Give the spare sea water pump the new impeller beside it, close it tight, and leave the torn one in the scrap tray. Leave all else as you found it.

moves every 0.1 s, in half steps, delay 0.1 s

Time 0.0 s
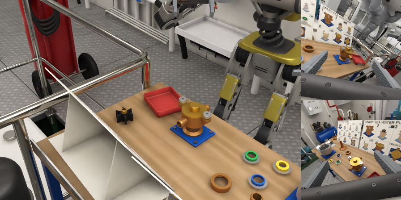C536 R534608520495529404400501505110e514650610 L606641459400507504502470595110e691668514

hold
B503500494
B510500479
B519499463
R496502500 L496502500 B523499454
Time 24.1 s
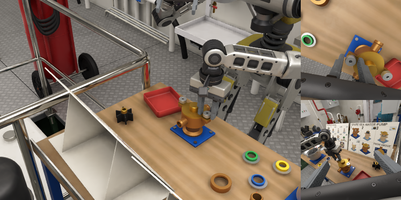C536 R519608526482529406402501519110e511650618 L542666458500600500425500566033e613621460

L500500500500612500500
L500500500500612500500
L500500500500614500500
L500500500500614500500
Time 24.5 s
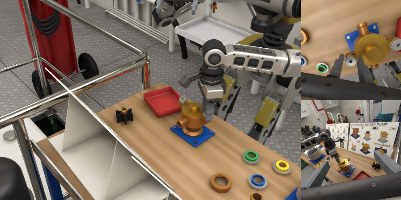C536 R519608526482529406402501519110e511650618 L542666458500600500498500600033e614619459

L500500500500612500500
L500500500500612500500
L500500500500612500500
L500500500500612500500
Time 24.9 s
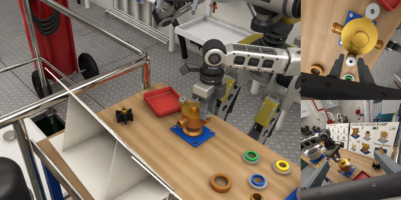C536 R519608526482529406402501519110e511650618 L542666458500600500573500568033e614618459

L500500500501612498500
L500500500501612498500
L500500500500612500500
L500500500500612500500
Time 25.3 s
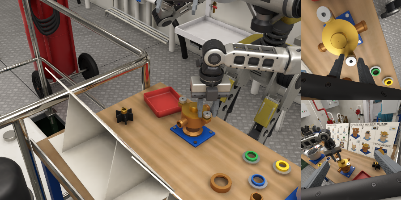C536 R519608526482529406402501519110e511650618 L542666458500600500600500492033e614616458

L500500500500612500500
L500500500500612500500
L500500500500612500500
L500500500500604500500
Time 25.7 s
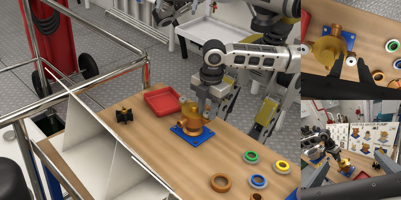C536 R519608526482529406402501519110e511650618 L542666458500600500561500421033e614615458

L500500500500566500500
hold
hold
L500500500500500500467
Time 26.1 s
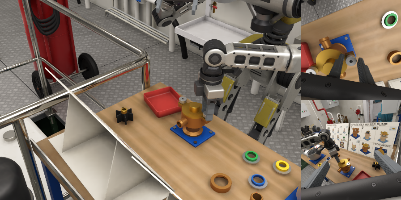C536 R519608526482529406402501519110e511650618 L542666458500600500515500401033e614614458

hold
hold
hold
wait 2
L500500500500454500500
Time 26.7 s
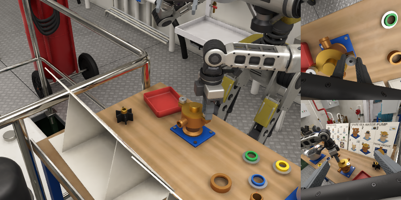C536 R519608526482529406402501519110e511650618 L542666458500600500515500401024e614614458

L500500500500408500500
L500500500500388500500
L500500500500388500500
L500500500500388500500
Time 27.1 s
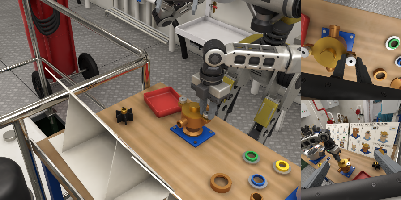C536 R519608526482529406402501519110e511650618 L542666458500600500572500430024e614615458

L500500500500388500500
L500500500500388500500
L500500500500388500500
L500500500500388500500
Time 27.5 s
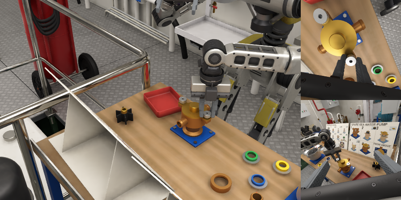C536 R519608526482529406402501519110e511650618 L542666458500600500600500506024e614616458

L500498500500388500500
L500498500500388500500e501514503
L500498500500388500500
L498498499500388500500
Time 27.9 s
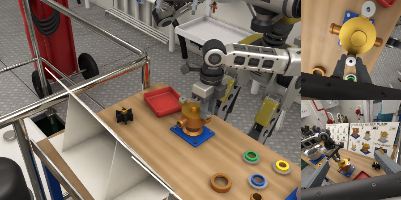C536 R519608526482529406402501519110e511650618 L542666458500600500563500578024e614618459

L498498499500386500500
L498498499499386502500
L498498499499388502500
L498498499500388500500
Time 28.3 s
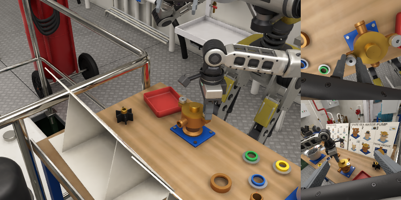C536 R519608526482529406402501519110e511650618 L542666458500600500485500599024e614620459

L498498499500388500500
L498498499499388502500
L498498499499388502500
L498498499500388500500
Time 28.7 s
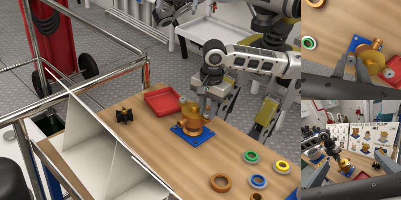C536 R519608526482529406402501519110e511650618 L542666458500600500417500555024e614622460

L498498499500388500500
L498498499500388500500
L498498499500388500500
L498498499500388500500
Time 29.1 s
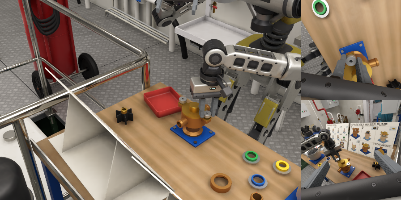C536 R519608526482529406402501519110e511650618 L542666458500600500403500476024e613624460

L498498499500388500500
L500498500500388500500
L500498500500394500510
L500498500500434500509
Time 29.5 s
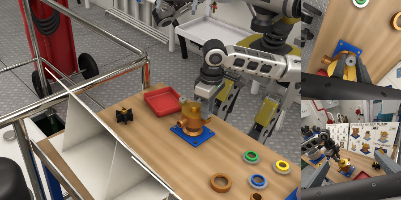C536 R519608526482529406402501519110e511650618 L542666458500600500452500412024e613626461

L500498500500476500500
hold
L500502500500508500500
L500500500500546500500
